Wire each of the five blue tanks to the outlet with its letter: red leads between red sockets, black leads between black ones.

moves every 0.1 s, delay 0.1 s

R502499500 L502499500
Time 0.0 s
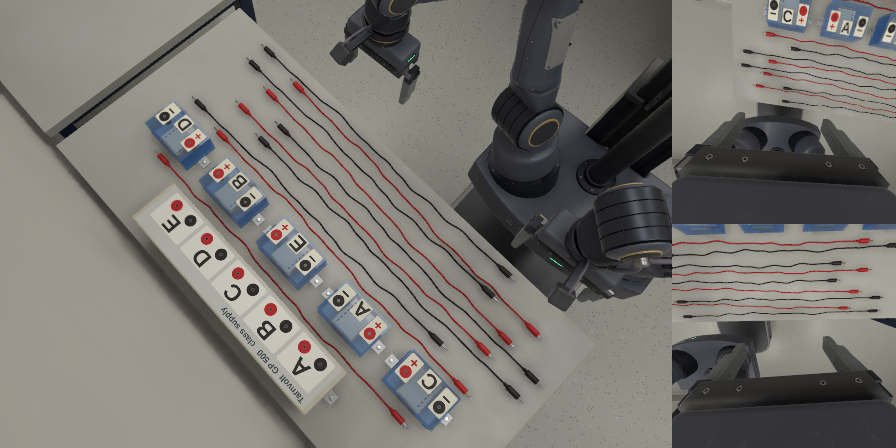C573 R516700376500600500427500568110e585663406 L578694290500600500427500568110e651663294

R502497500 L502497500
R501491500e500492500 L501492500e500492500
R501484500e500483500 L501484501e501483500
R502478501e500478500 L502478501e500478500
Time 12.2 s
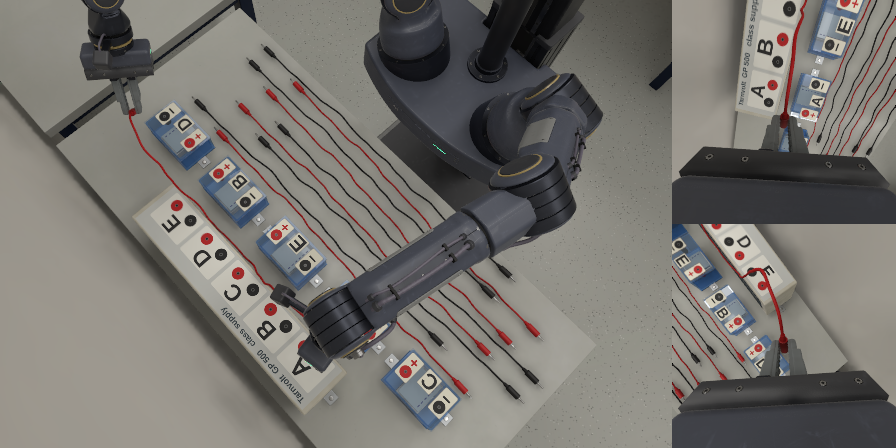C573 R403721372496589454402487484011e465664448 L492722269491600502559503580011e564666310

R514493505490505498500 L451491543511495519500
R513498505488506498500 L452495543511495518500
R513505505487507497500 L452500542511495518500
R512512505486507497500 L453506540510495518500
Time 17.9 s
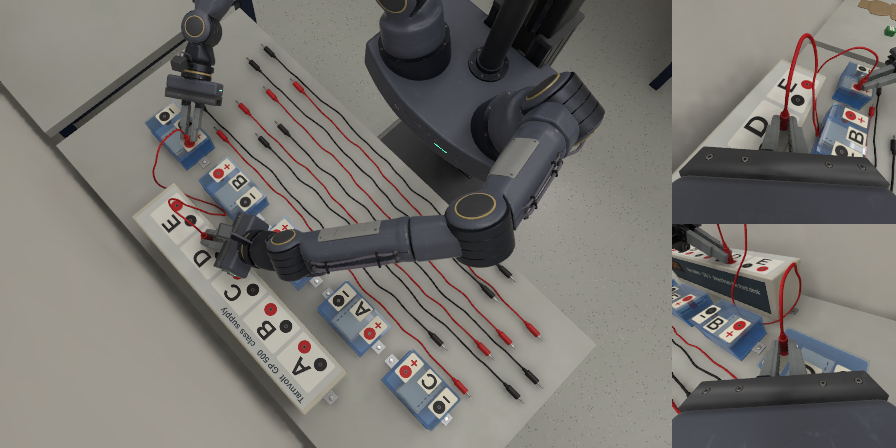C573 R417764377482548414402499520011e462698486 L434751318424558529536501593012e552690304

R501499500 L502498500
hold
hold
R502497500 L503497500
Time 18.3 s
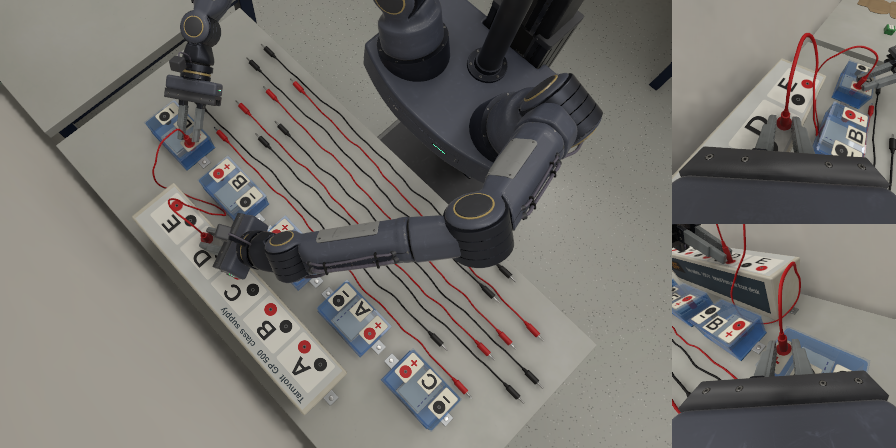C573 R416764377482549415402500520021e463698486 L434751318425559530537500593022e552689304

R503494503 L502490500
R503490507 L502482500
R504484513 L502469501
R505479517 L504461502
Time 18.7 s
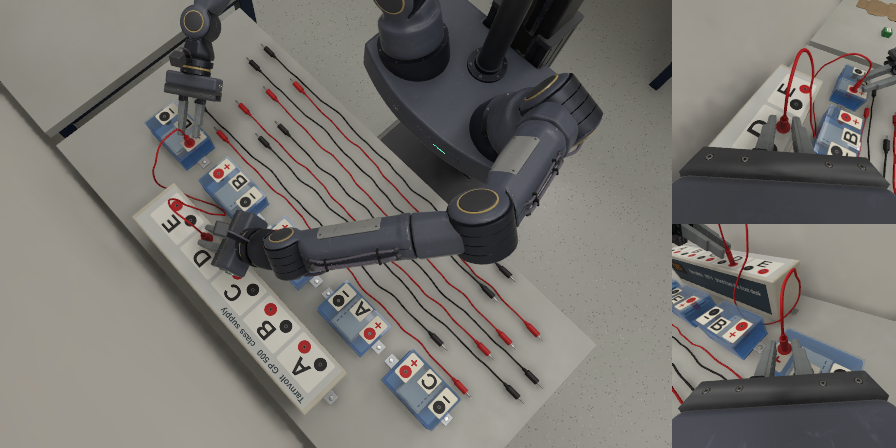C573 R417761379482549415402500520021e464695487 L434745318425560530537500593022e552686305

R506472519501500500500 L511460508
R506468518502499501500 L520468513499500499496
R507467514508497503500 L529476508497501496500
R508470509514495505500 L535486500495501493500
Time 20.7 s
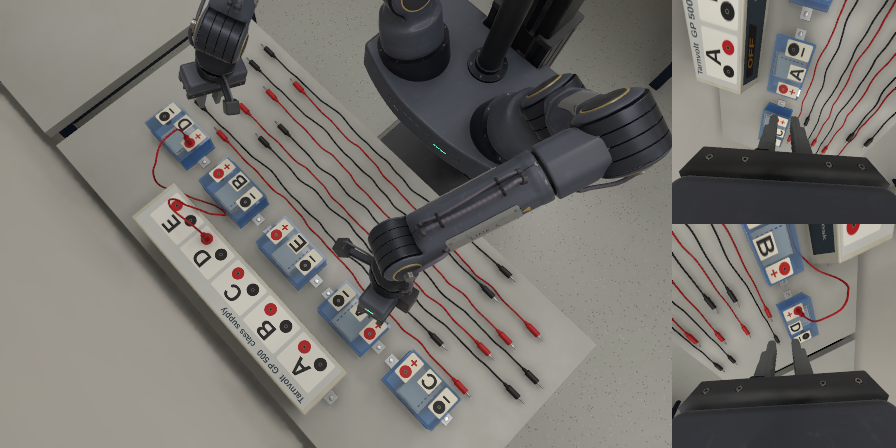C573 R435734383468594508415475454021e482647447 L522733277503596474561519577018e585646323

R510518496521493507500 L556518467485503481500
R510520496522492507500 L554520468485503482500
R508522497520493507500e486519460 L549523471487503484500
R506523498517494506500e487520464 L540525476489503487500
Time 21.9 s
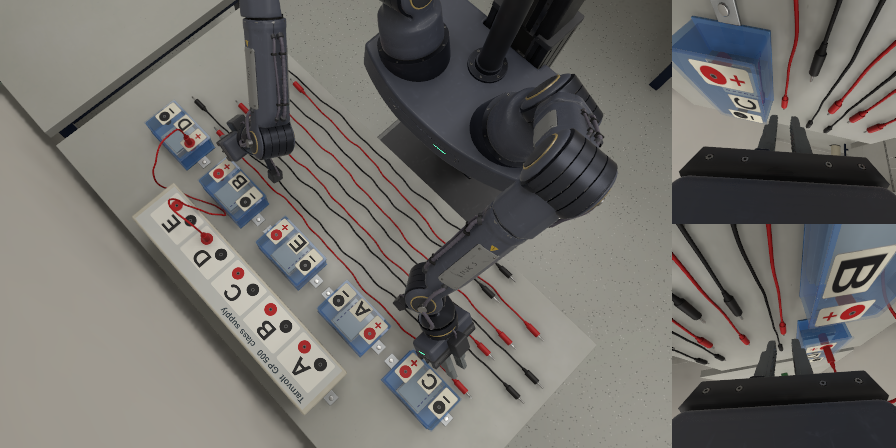C573 R438767382450576541427489432021e468667414 L557766255535575445573516567018e573657314

L500499501
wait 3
R500500501 L500499501
L499499501
hold
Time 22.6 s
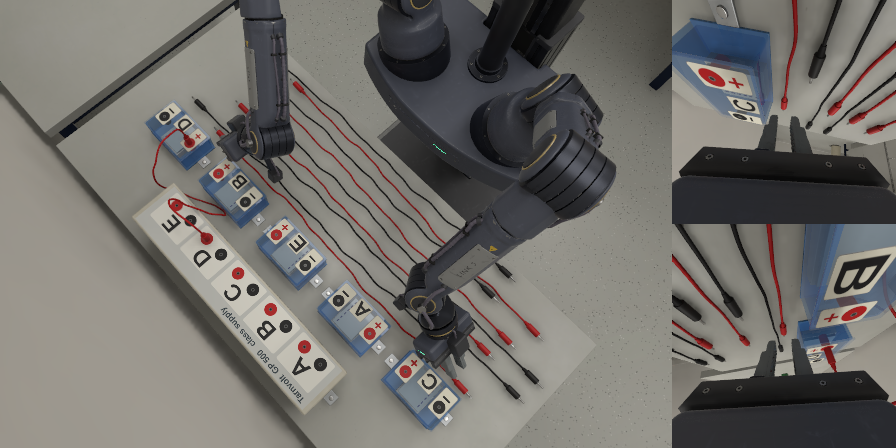C573 R438767382450576541427489432021e468667414 L557766255535576445573516567018e572657314

R500499501
hold
hold
R497504504500500499496 L503504497504500504500
R494508507499500499500 L506509493508501508500
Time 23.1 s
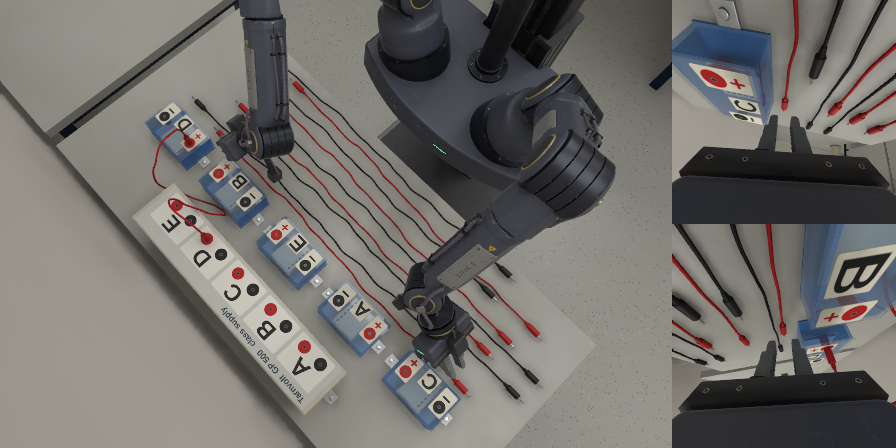C573 R438767382450576541427489432021e468667414 L556767255534576445573515567018e572657314

R492510509498500499500 L509512490511501510500
R491510509498500498500 L508512490512502511500
R490511510 L508511490512502511500
R491512509499500499500 L507512491510501510500
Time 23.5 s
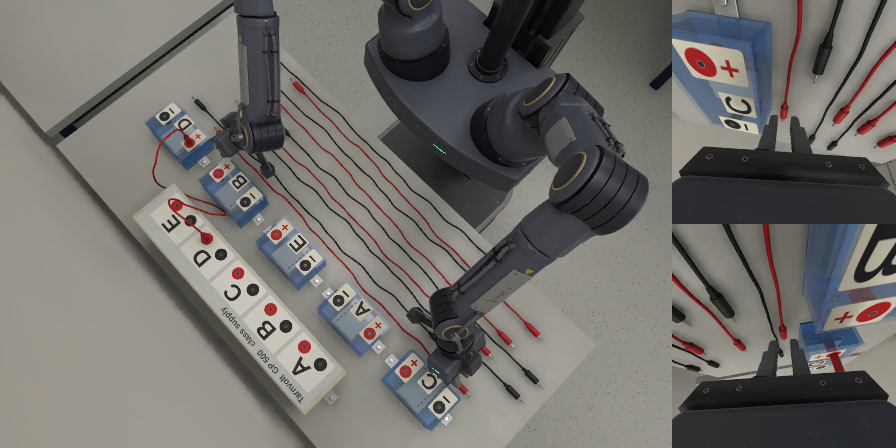C573 R434772386452578540427490433017e466669417 L559772251521589458572515568018e582658309

R493512506499500499500 L504512493506501507500
R495510503 L502511496
R496507501 L500507499
R497503499 L500503500
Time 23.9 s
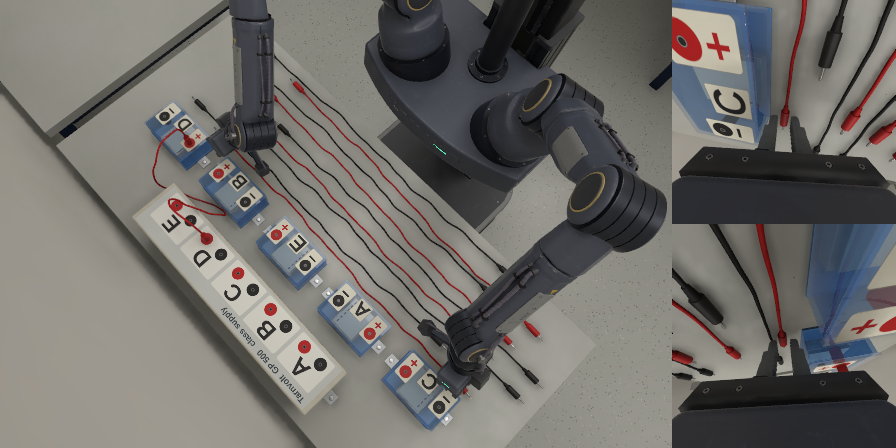C573 R431777388453579539427490433017e464672417 L561777248513593465571515568018e589662304

R498503498 L500503500
R499504499e496507499 L500504501
R500503500 L500503501
hold
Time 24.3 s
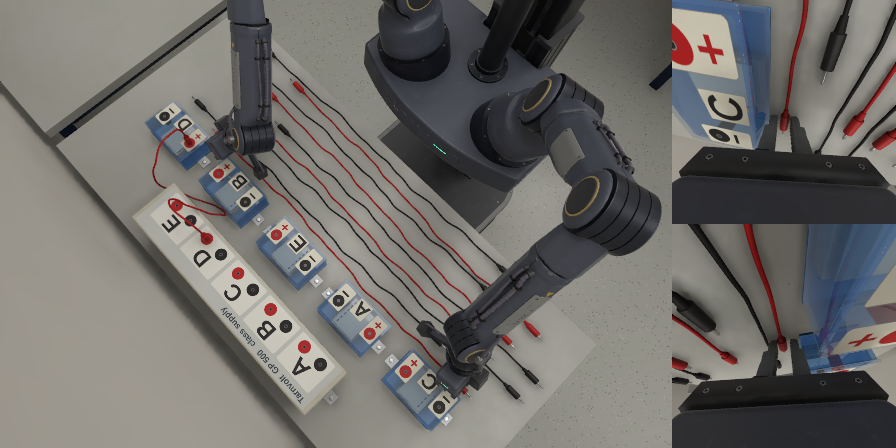C573 R430779387453579539427490433017e463674417 L561779248513593465571516568018e588663303

hold
R500500501500500500483 L501500501500500500483
hold
hold
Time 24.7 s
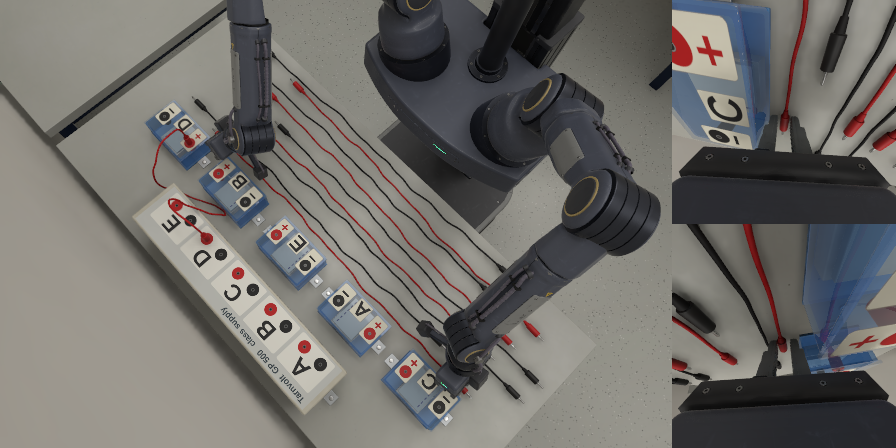C573 R430779387453579539427490433018e463674417 L561779248513593465571516568017e587663303

hold
hold
hold
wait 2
R502493501 L500493502
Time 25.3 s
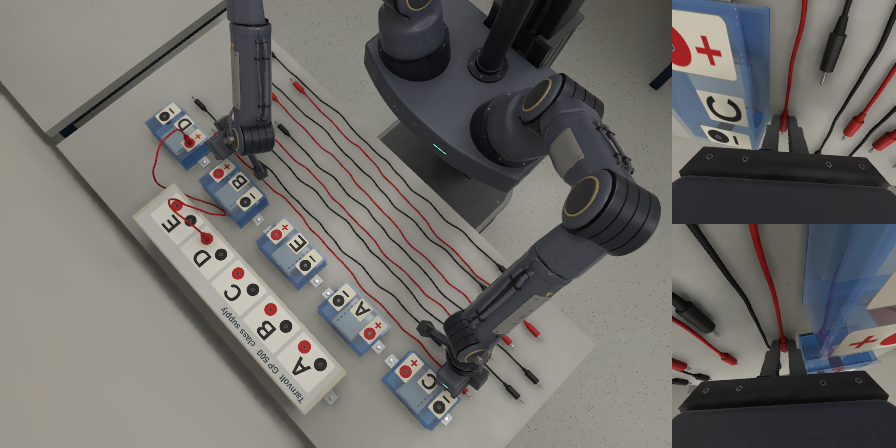C573 R430779387453579539427490433011e463674417 L561779248513593465571516568012e587663303

R503485500 L500485503
R506474498498500500500 L500474506500499502500
R509465495497501498500 L499465508501498505500
R514457488494502495500 L496457508504495510500
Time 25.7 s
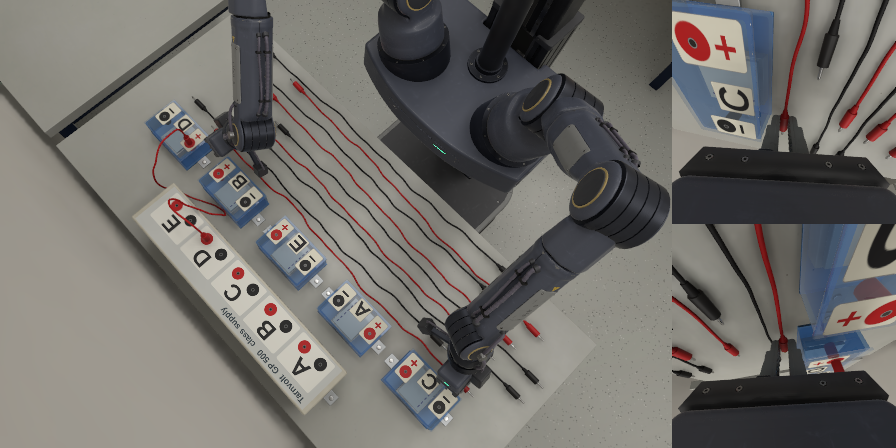C573 R431773386453580538427489433011e465670419 L560773249512593465571516569012e590659306

R519453481490502493500 L492452508506492516500
R522451477487502492500e514477523 L491450508507490520500
R523449474486503491500e513480523 L489448509507490522500
R523448473485503490500 L488446509507489523500
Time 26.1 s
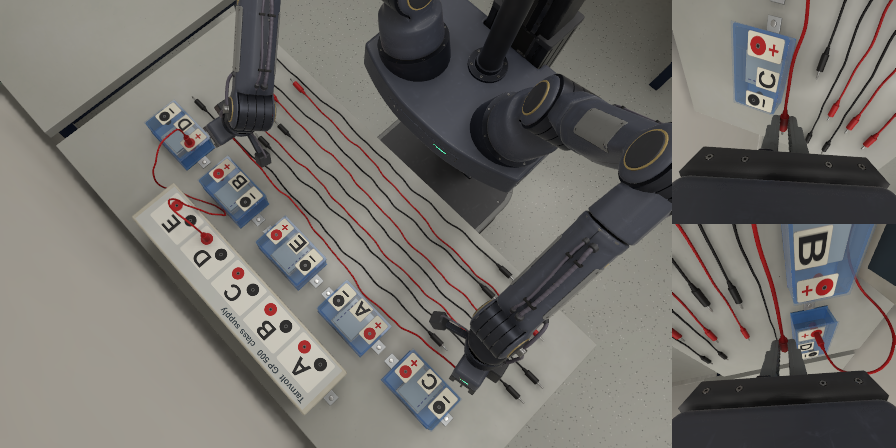C573 R439753379462588528424487436011e471658428 L558753252495596473558525577012e604650314

R524449472485503490500 L487447508508489522500
R521456469486503490500 L485453506508490521500
R517462461485503490500 L481459504507491521500
R512474451485503490500 L475472502506491519500
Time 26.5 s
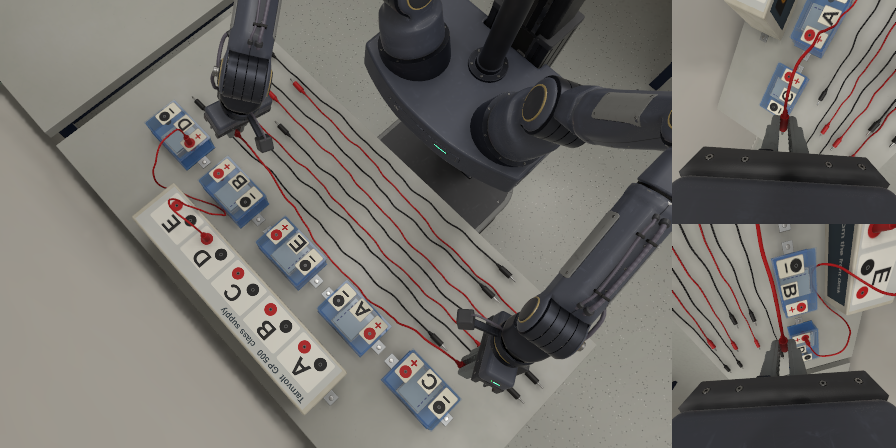C573 R449731366477597508419485443011e477651434 L552731255467592480535531588012e615644324

R508485442484503490500 L471484500506492517500
R505491437484503490500 L468491499505493516500
R504492436484503490500e485525469 L468491498505493515500
R505493436483503490500 L468492498505493515500
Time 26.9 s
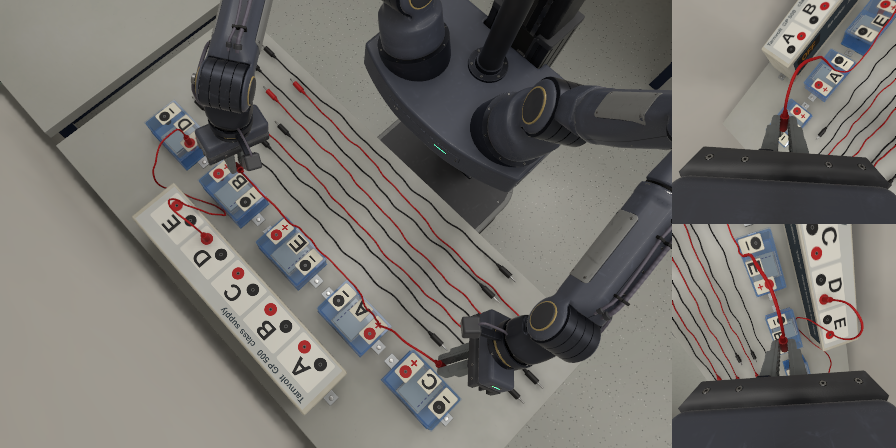C573 R453723341492599486414486450011e473657425 L539722255446582482515530594012e616645323

R504493436483503490500 L468492499505493515500
R508494436483503490500 L470495502505492516500
R513498440484503490500 L474499505504492516500
R521504444484503490500 L480508513505493516500
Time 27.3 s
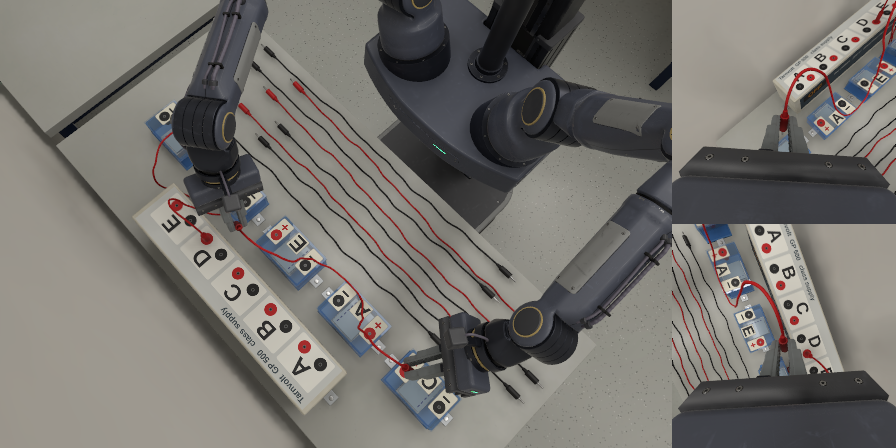C573 R455720312507592462410489457011e470668410 L525719254430569482498524597012e615648319

R529509446483504490500 L485515521505493516500
R536512447483504490500 L489521526505492517500
R537513450484503490500e499526479 L492523527505492517500
R537514452484503490500 L493523526506492516500
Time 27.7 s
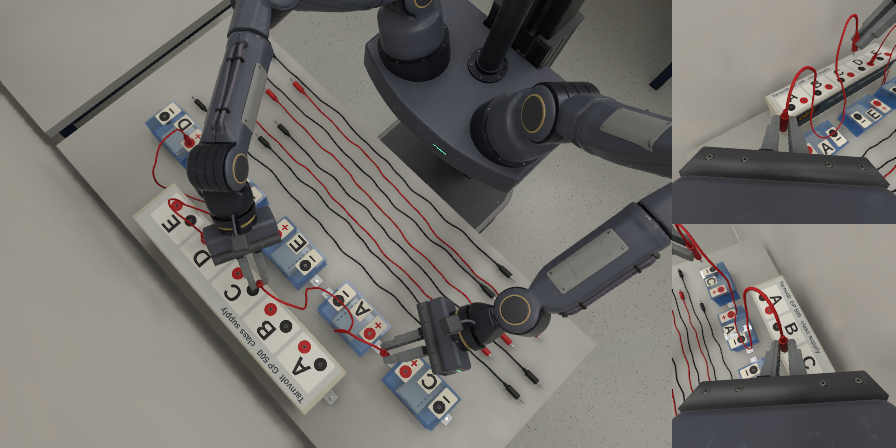C573 R467723287518579441407494464011e470677399 L517726262418552477482514597012e624656312

R533514457485503491500 L494521523505493515500e540588465
R525517468489502494500 L495525518503495512500
R515519481493501496500 L496529511501497508500
R507522492496501498500 L497533507
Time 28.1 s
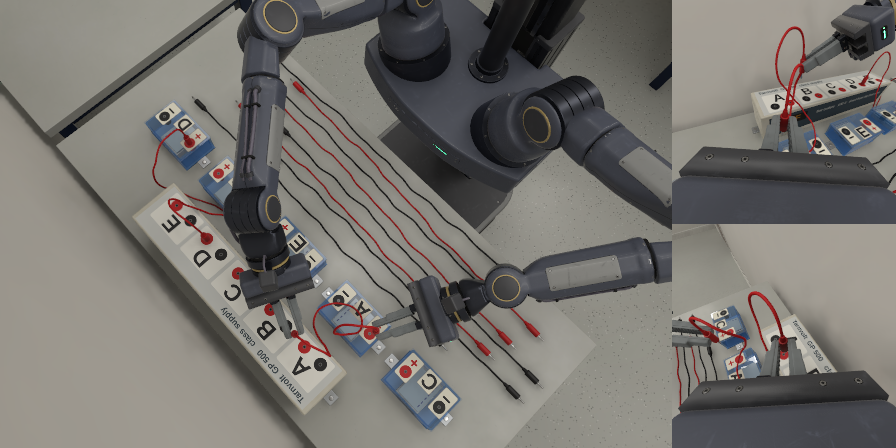C573 R481729268524563426405499468011e471688390 L515737271411536471470501595012e641691297

R502522500 L499534503
R500520502 L500529502
R501519502 L501522501
R500514502 L501515501
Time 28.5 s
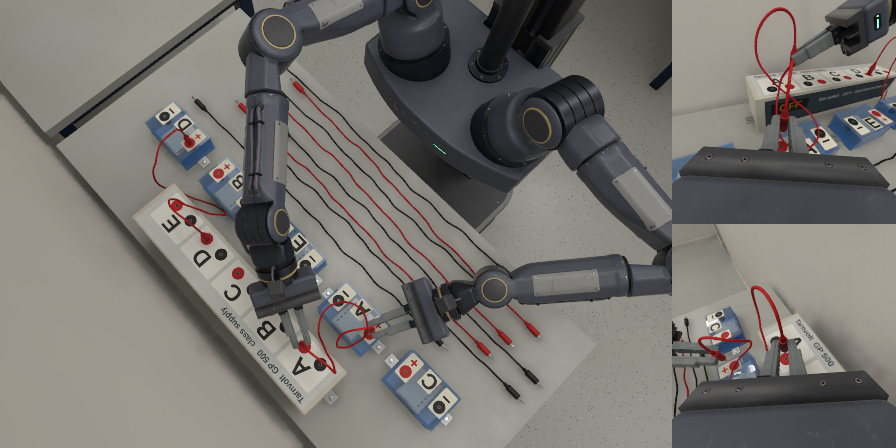C573 R482739266525560424405500469011e470694389 L514751273410533471469500595012e643712294

R500507502 L500508501
R500503502 L500503502500499500500
hold
L500499501500500500500
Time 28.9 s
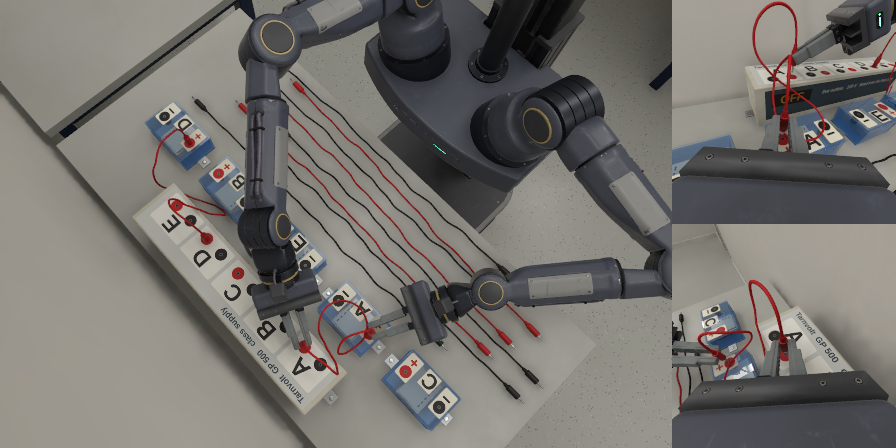C573 R482743266525560424405500469011e469696388 L514756273410533470468500595012e643717294

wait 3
L500499502
hold
L499499503
R500499502
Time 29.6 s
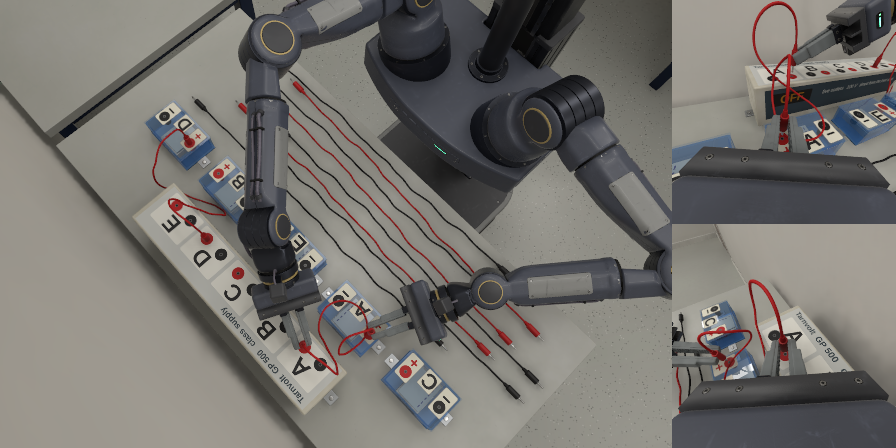C573 R482744266525560424405500469011e469696388 L514756273410533470468500595012e643717294

hold
hold
hold
R500500502 L501500501
R500502502 L501502501
